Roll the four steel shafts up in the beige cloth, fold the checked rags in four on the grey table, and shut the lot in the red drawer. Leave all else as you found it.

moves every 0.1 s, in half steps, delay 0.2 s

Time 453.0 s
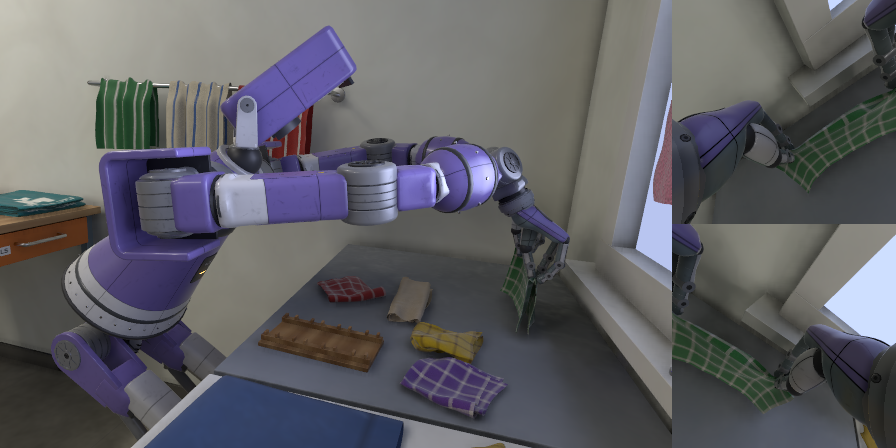C513 R608567450500600500596500472000t514537625i521549625m506549625r487547622e519528418 L620567494500600500404500528000t516461625i523448626m505451625r487453622e535521544

R473510508 L475508509
R468510508 L469510509e482490530
R463514509 L465514511e482496533
R463518509 L465518511e482502533
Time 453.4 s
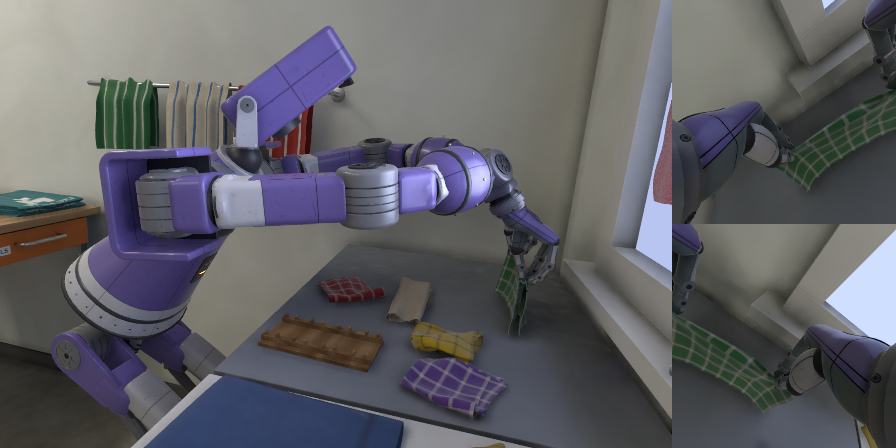C513 R603569452500600500596500472000t514537625i521549625m506549625r487547622e519529412 L615569496500600500404500528000t516461625i523448626m505451625r487453622e532520549

R466524509 L466524512
R469528509 L468526510
R469528509 L469528509
R469530509 L469530509
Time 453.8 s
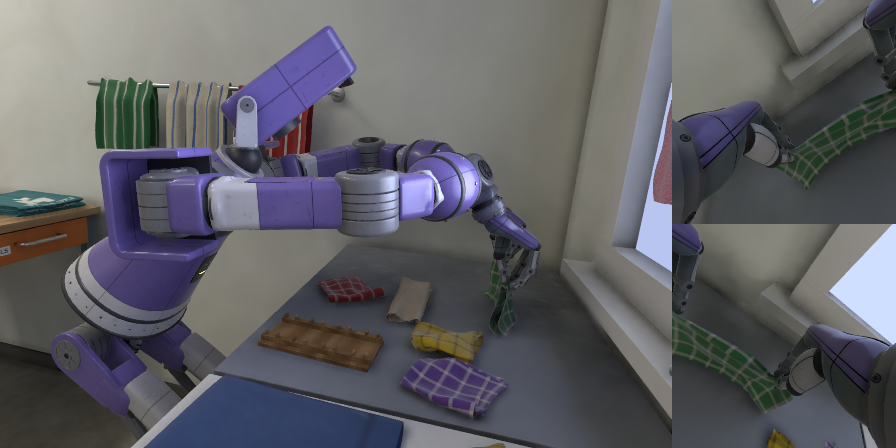C513 R596573454500600500596500472000t514537625i521549625m506549625r487547622e518531406 L608573498500600500404500528000t516461625i523448626m505451625r487453622e529521555

R470530508 L469530509500500500500
R470530508 L470528510
R468528508 L469528509
R466526509 L469528509
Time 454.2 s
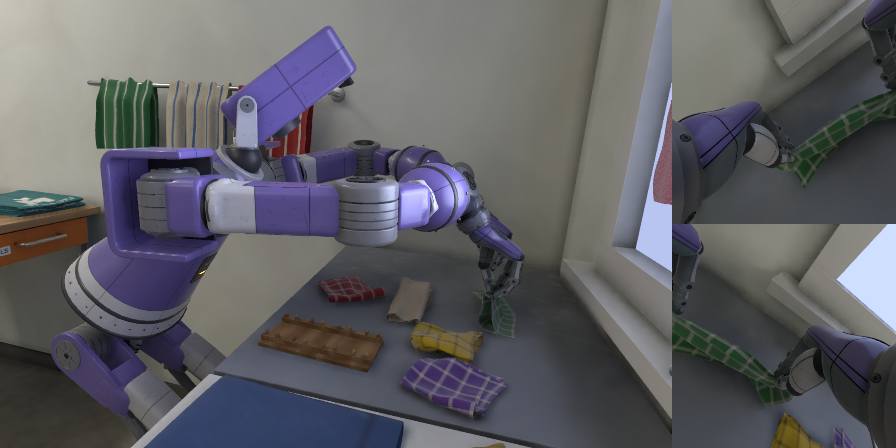C513 R589580456500600500596500472000t514537625i521549625m506549625r487547622e518533403 L602579500500600500404500528000t516461625i523448626m505451625r487453622e526524561

R466524509 L468526510
R466524509 L465526511e482504522
R466524509 L465524511
R466524509 L466522509
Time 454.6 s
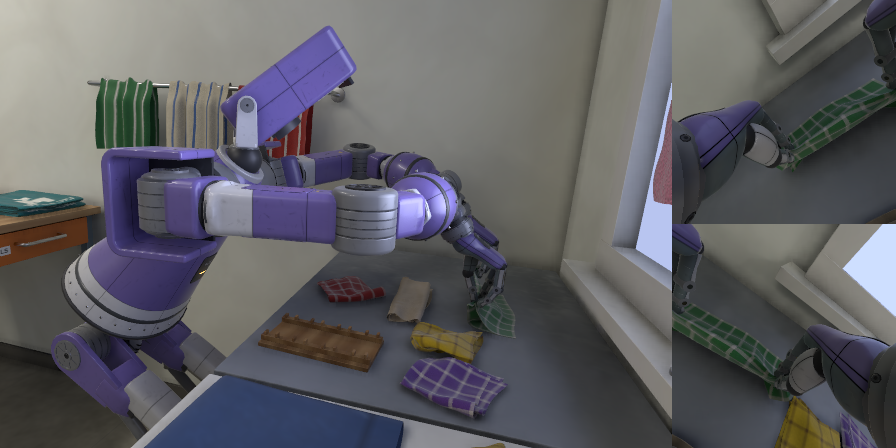C513 R582585458500600500596500472000t514537625i521549625m506549625r487547622e517536400 L595585502500600500404500528000t516461625i523448626m505451625r487453622e522526565

R465524511 L465524511
R465524511 L465524511
R466522509 L468522510
R469520509 L470520510
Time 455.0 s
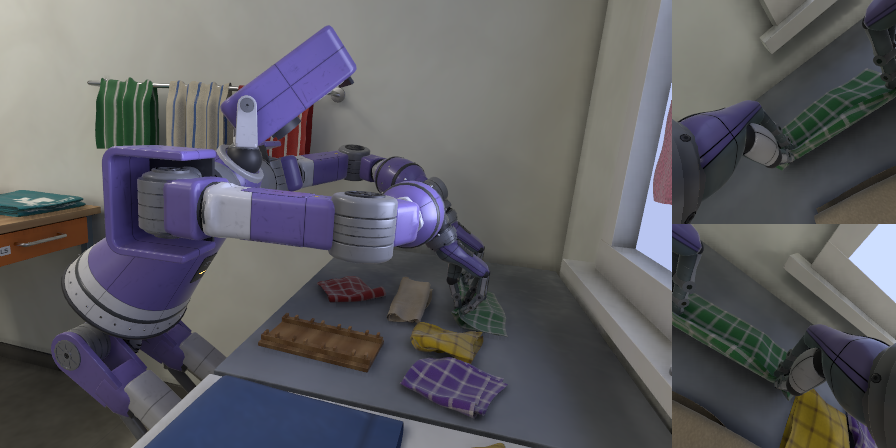C513 R575590460500600500596500472000t514537625i521549625m506549625r487547622e517538399 L588590504500600500404500528000t516461625i523448626m505451625r487453622e519528570

R475514506 L475516509
R480510506 L480512506
R486508503 L486508503
R490506502 L492506503
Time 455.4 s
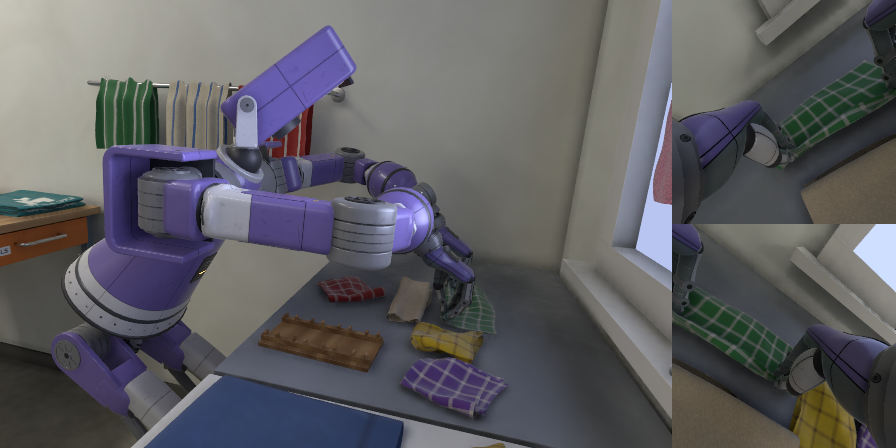C513 R570593461500600500596500472000t514537625i521549625m506549625r487547622e516540398 L583593505500600500404500528000t516461625i523448626m505451625r487453622e516530573

L496502501
R499502501
hold
R500500500
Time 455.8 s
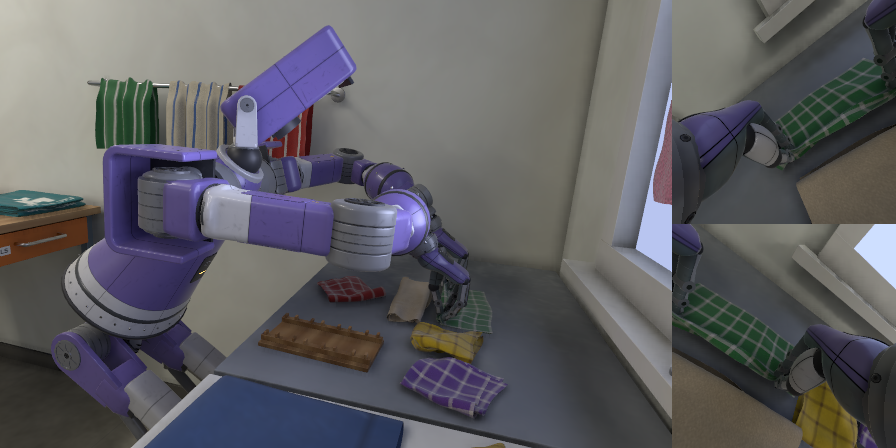C513 R569594462500600500596500472000t514537625i521549625m506549625r487547622e516540398 L581594506500600500404500528000t516461625i523448626m505451625r487453622e515530574

Li496518492
Rt503522491i498491495m499497497r500504500 Lt501478490i497511495m500502497r500495500
Rt501504497i499506500m498509500r500509500 Lt500497497i498496499m499491500r500490500
Rt501492500i500514501m499512500r499517500 Lt499510499i498492499m499487500r500483500
Rt501488501i501515500m499515500r500514500 Lt499514500i499486500m500488500r500485500
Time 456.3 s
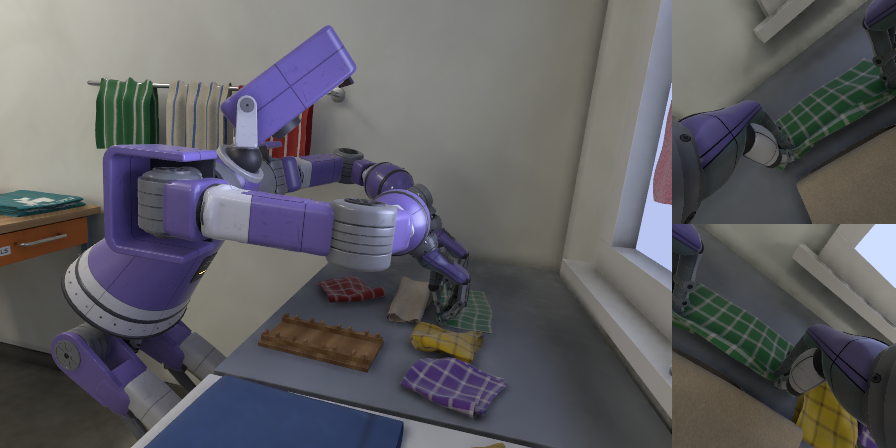C513 R569594462500600500596500472000t514538624i520552626m505552625r487551622e516540398 L581593506500600500404500528000t516460624i522446626m504449624r487448622e515530574

Rt500488501i501513499m500511500r501508499 Lt499514501i500487500m500489501
Rt500495500i500505499m500506500r501505500 Lt500506500i500493500m500494500
Ri500501500 Lt500501500
Li500501500
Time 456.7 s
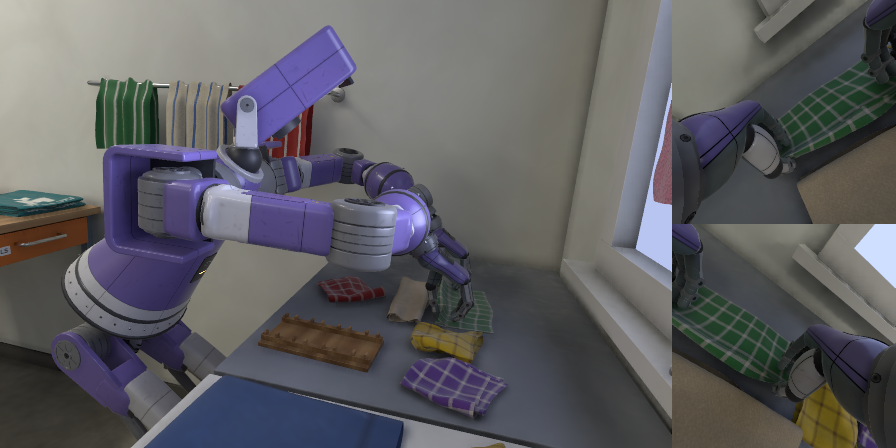C513 R569594462500600500596500472025t515527624i521567625m504567625r488565621e516540398 L581594506500600500404500528025t515473624i521433625m504434625r487434622e515530574

hold
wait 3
L499500501500500503500
R497500500501500504500 L499500501501500504500
R496498501503500508500 L497498500503500508500
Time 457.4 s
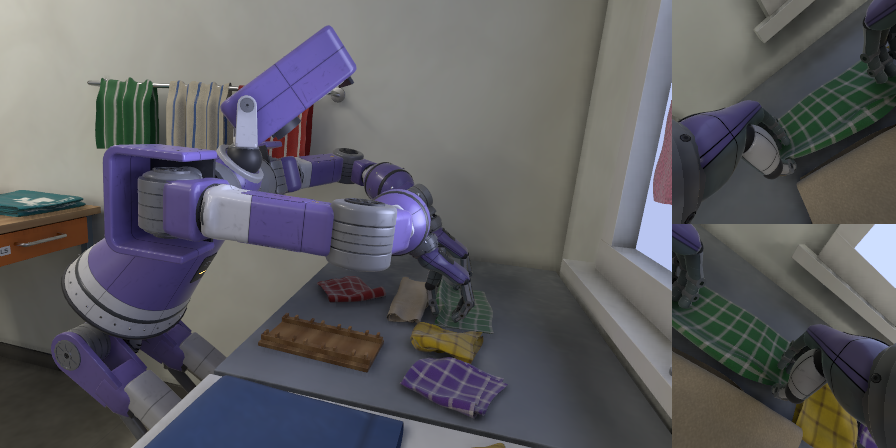C513 R569594462500600500596500472025t515527624i521567625m504567625r488567622e516540398 L581594506499600500404499528024t515473624i521434625m504433625r487433622e515530574

R496496501504500513500 L494496500503500511500
R496496501503500514500 L494496500503500514500
R494496503505500515500 L494496503505500515500
R494494503505500515500 L494494503505500515500e510484487
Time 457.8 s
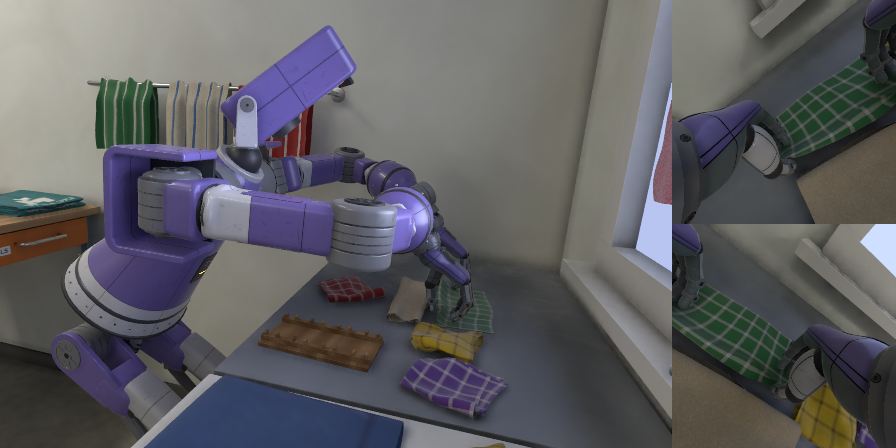C513 R567593462492600502596508472025t515527624i521567625m504567625r488567622e516540398 L580593506492600502404492528024t515473624i521434625m504433625r487433622e516529572

R493494502505500515500 L496494501505500515500
R493494502503500514500 L494494500505500515500
R493494502503500514500 L493494502504500513500
R494492500503500511500 L493490502503500511500
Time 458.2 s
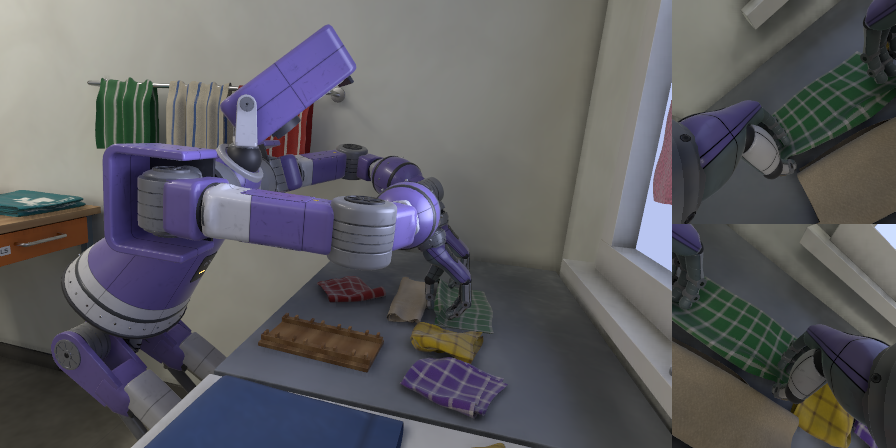C513 R566592463481598505594520473025t515527624i521567625m504567625r488567622e517539399 L578592507481598505406480528024t515473624i521434625m504433625r487433622e519527570

R493492502503500508500 L493490502503500508500
R496494501502500507500 L496494501502500507500
R499494501501500504500 L496496501501500504500
L499498501
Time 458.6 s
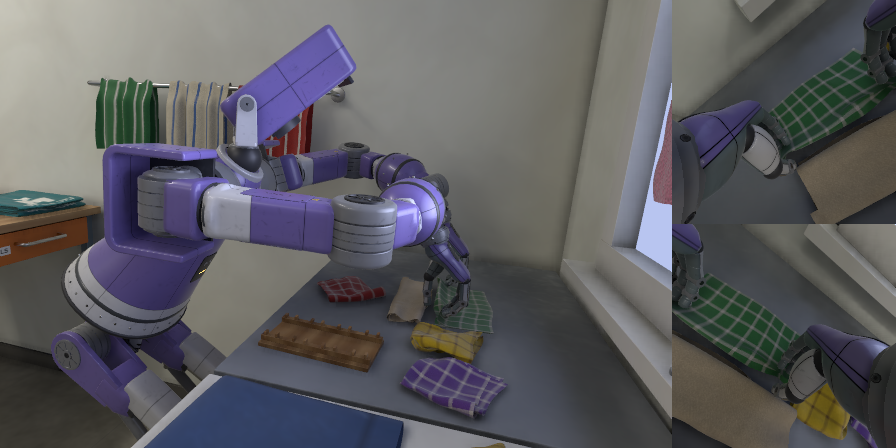C513 R564590463475596507593526473025t515527624i521567625m504567625r488567622e517539399 L577590507475597507407474527024t515473624i521434625m504433625r487433622e520526569

hold
hold
hold
R499498499t500494500i500506500m500506500r500506500 L501498499500502500500t500506500i500494500m500494501r500494500
R499494496t500490500i500510500m500510500r500510500 L501496499499504499500t500509500i500491500m500491501r500491500
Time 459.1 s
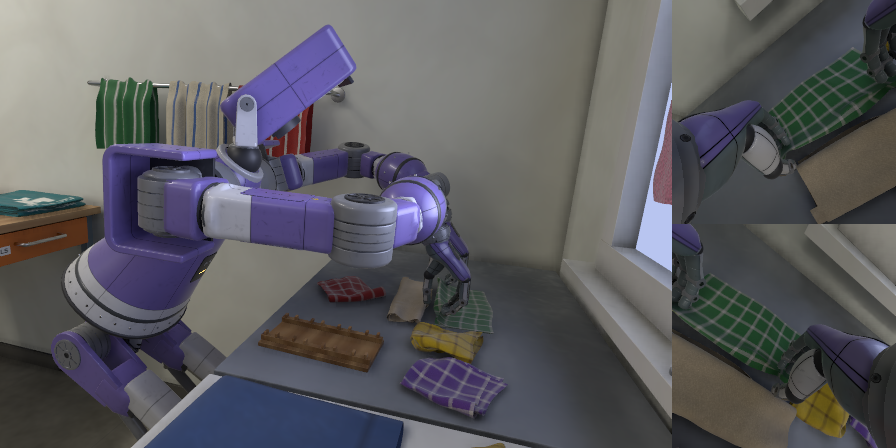C513 R564590463474596508592527473025t515527624i521567625m504567625r488567622e517539399 L577590507474596508408473527024t515473624i521434625m504433625r487433622e520525568

R500490494500500497500 L503492497499506496500
R498484493497500494500 L506488497499510496500t500504500m500496500
R498478490497500492500 L507482496497514494500
R497474489497500492500 L508480494496518493500
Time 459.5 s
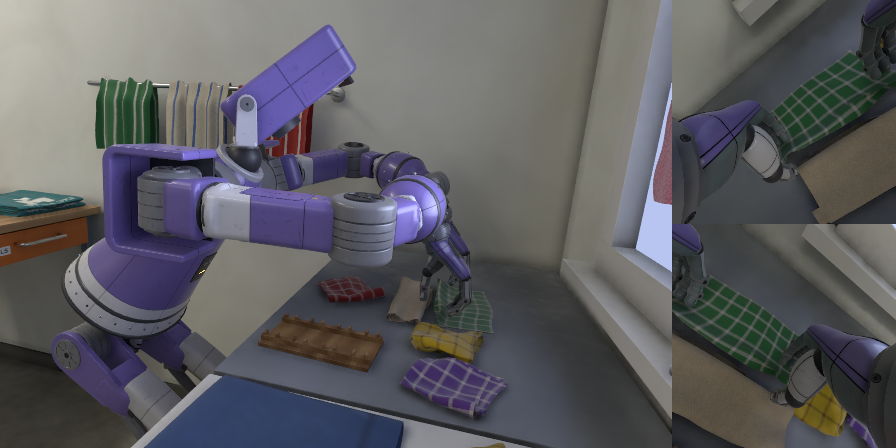C513 R564588462476597507593525473043t515518624i521576625m504576625r488577622e516538398 L577588507476597508408475531041t515481624i521425625m504425626r487425622e519525569

R496476487498500493500 L507482490497522492500
R494476483498500493500 L510482487497526492500
R493478476498500493500 L508486486496530493500
R490480473497500494500 L508488483494534494500
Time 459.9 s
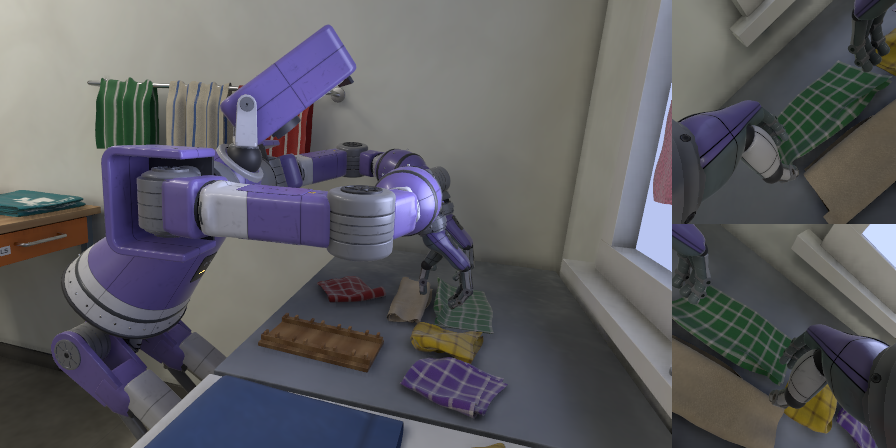C513 R563583459481598506594519473044t515517624i521576625m504577625r488577622e515535395 L579584505483598509413481545042t515482624i521425625m504424626r487425622e519525569

R485482469499500496500 L505490483494534494500e504500496
R482480464499500496500e484496462 L507492481496534496500e504496493
R479482458499500496500 L504494482494534497500
R479484458499500496500 L504494482494532497500
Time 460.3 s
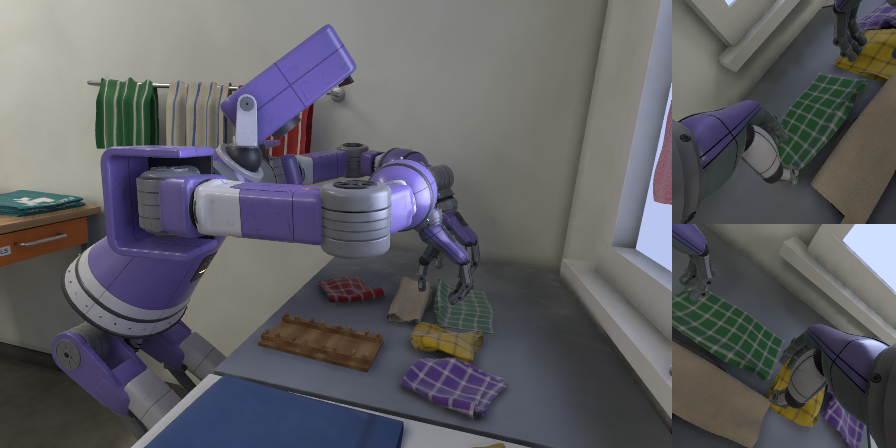C513 R561579453486599504595515472044t515517624i521576625m504577625r488577622e513533388 L581582501489599509426486566042t515482624i521425625m504424626r487425622e519525569

R481484462499500496500 L504492482496532496500
R482488464 L504496482496534496500
R482488464499500499500 L504498482496534499500
R481488462499500496500 L505496483496534499500
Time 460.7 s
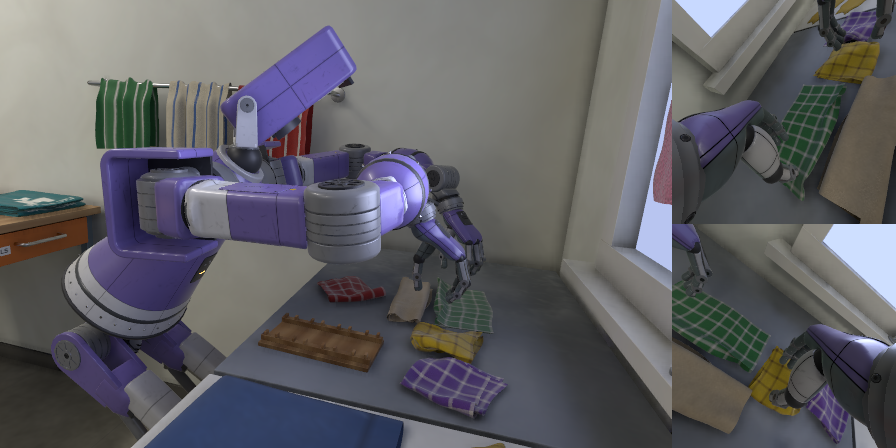C513 R556576445489599504595512472044t515517624i521576625m504577625r488577622e508532380 L582581497493599508444490582042t515482624i521425625m504424626r487425622e521527567

R481486462499500496500 L505496483494534497500
R481486459499500496500 L504498482494534497500
R478486457 L504500482497534497500e515500481
R477488455499500496500 L502500480497534497500
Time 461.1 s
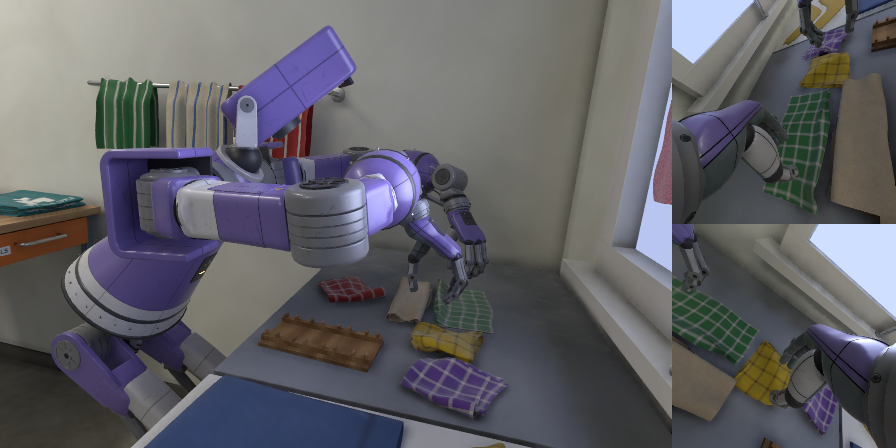C513 R553573437492600503596509472044t515517624i521576625m504577625r488577622e503531373 L583580494496600505465494593042t515482624i521425625m504424626r487425622e524529564

R474490452 L502498480496534499500
R472494451499500496500 L501502482496534499500
R469498445 L501502482496534499500
R466500440499500496500 L501502479496534499500
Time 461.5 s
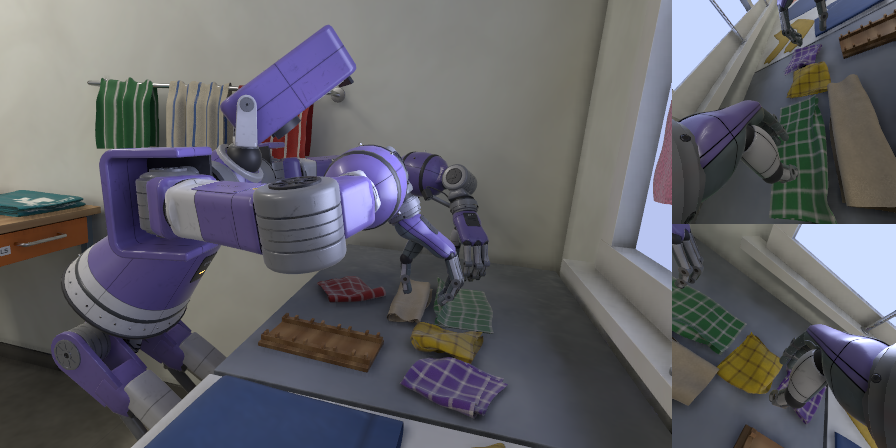C513 R547571427495600502596506472044t515517624i521576625m504577625r488577622e495531364 L584580490499600503489497599042t515482624i521425625m504424626r487425622e528530559

R464500440499500496500 L500504480497532500500
R462500438499500496500 L500506483499530501500
R466500443 L500506483500526500500
R472500451499500499500 L500506486499522499500
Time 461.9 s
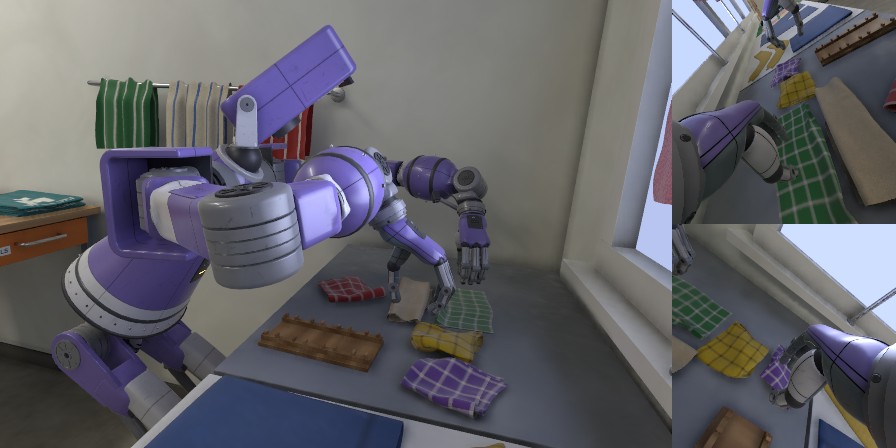C513 R540571415498600501596502472044t515517624i521576625m504577625r488577622e482532354 L584581486500600501512499599042t515482624i521425625m504424626r487425622e532532553

R478500462499500499500 L500506489499518499500
R481500471499500499500 L500504492499514501500
R487500479 L500502494499510501500
R491500486499500499500 L499502496500506500500
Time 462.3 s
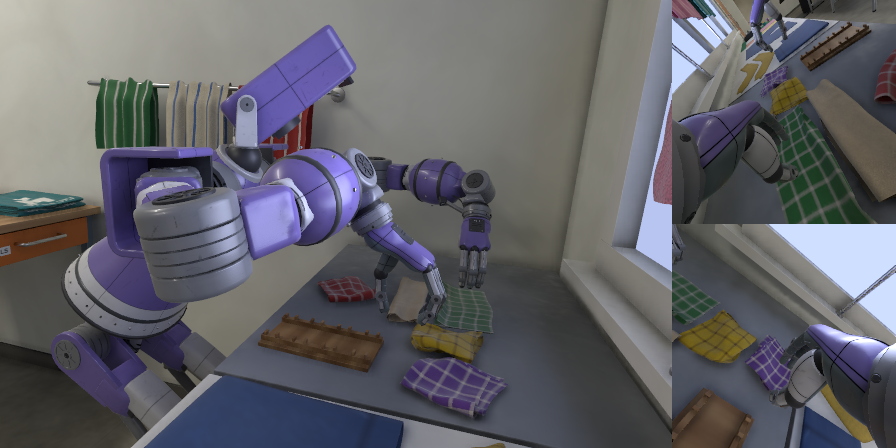C513 R535571406499600500596501472044t515517624i521576625m504577625r488577622e472533349 L584582483500600500525500597042t515482624i521425625m504424626r487425622e534534549

R497500494
L500500500
hold
hold
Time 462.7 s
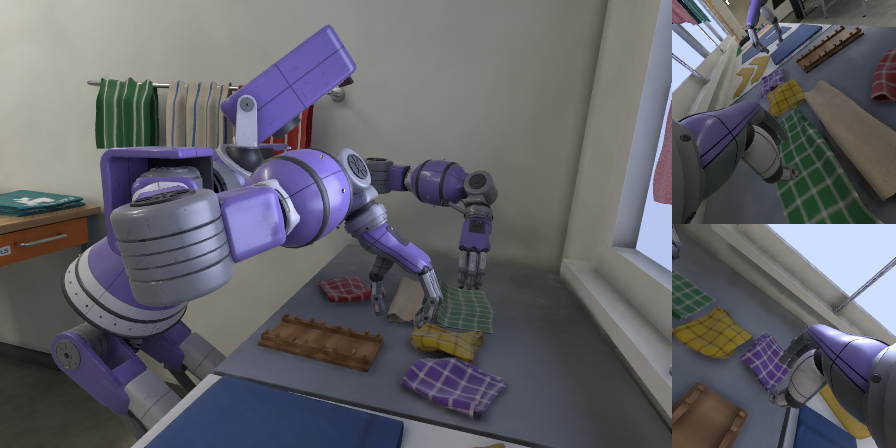C513 R534571404500600500596500472044t515517624i521576625m504577625r488577622e470533348 L583582482500600500528500596042t515482624i521425625m504424626r487425622e535534548

Lt500501500i500498500m500501499
Lt500507501i499491501m500510495r500505498
Lt500518501i497483501m501523480r501520487
Lt500524500i495476499m502529462r502535464
Lt500521498i495479497m502520457r502529455
Lt500514497m501508475r502513464
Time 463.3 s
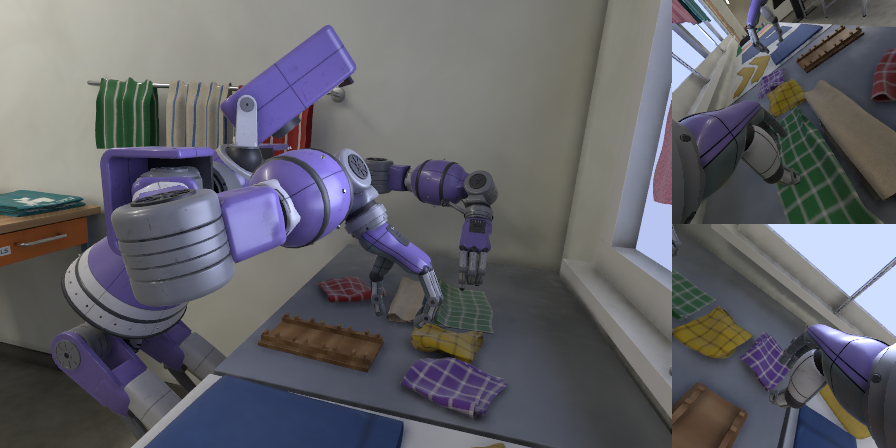C513 R534571404500600500596500472044t515517624i521576625m504577625r488577622e470533348 L583582482500600500528500596056t515499626i518407627m505449604r488448606e535534548

Lm500501489
Lm500500496r501501493
Lr500499495
hold
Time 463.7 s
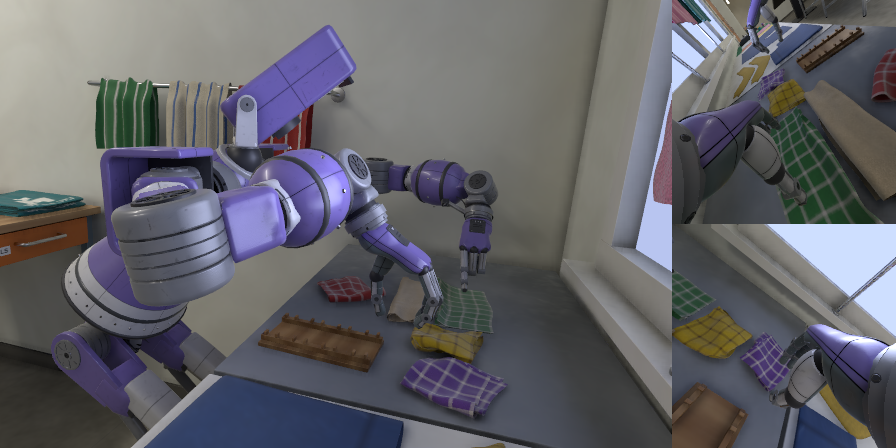C513 R534571404500600500596500472044t515517624i521576625m504577625r488577622e470533348 L583582482500600500528500596072t515512623i515395624m506456576r490461570e535534548

hold
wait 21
Lt500497501i500502501
L500502500t500489502i500512502
L500504500t500484502i500517502
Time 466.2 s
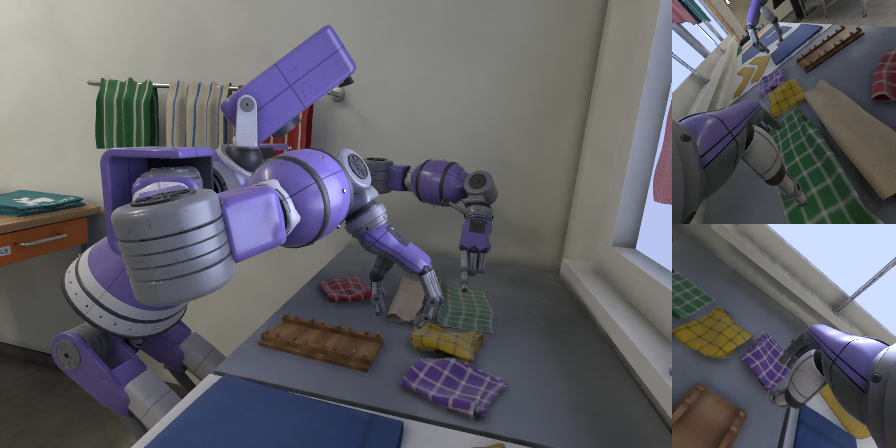C513 R534571404500600500596500472044t515517624i521576625m504577625r488577622e470533348 L583582482500600500528500596071t515512623i515395624m506456575r490460566e535534548

L501508499500498500500t500486500e500496500
L500512497500496500500t500491500i500510500
L499512499500496500500t500491500i500510500
L499512499500496500500t500488500i500510500
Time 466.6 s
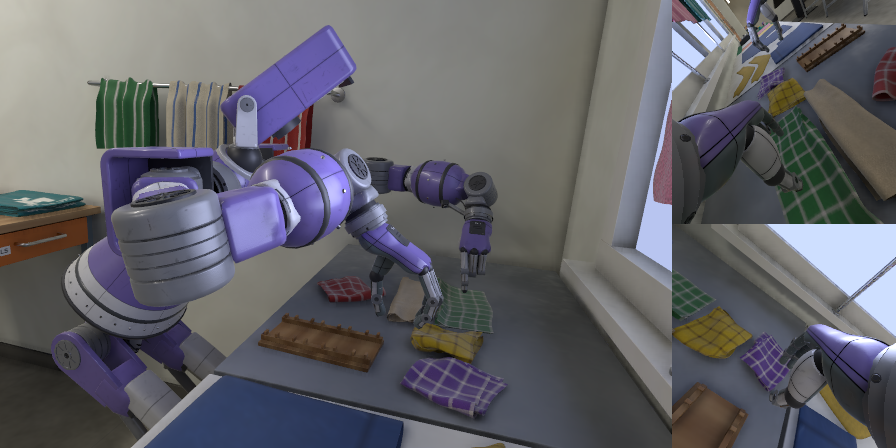C513 R534571404500600500596500472044t515517624i521576625m504577625r488577622e470534348 L584584482500600500527500596046t515495624i515412626m506457575r490460566e535534548

L499514499500496500500t500489500i500510500
L500514497500496500500t500492500i500505500
L500514497500496500500t500498500i500503500
L499514499500496500500t500498500
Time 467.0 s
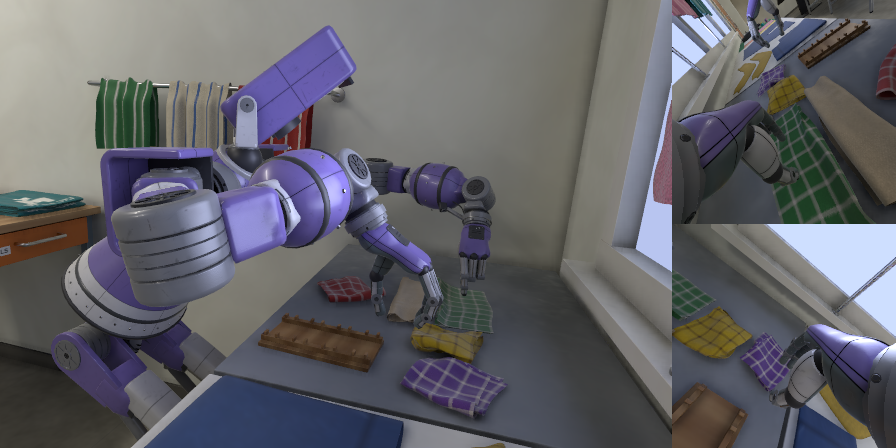C513 R534571404500600500596500472044t515517624i521576625m504577625r488577622e470534348 L583587482500600500524500597027t515483625i515424626m506457575r490460566e535535549

L499514499t500498499i500506499m500500499r500500499
L501512499t500499500i500501500r499500500
L501512499r499500500
L500514500500498500500i500498500m500500501r500500501
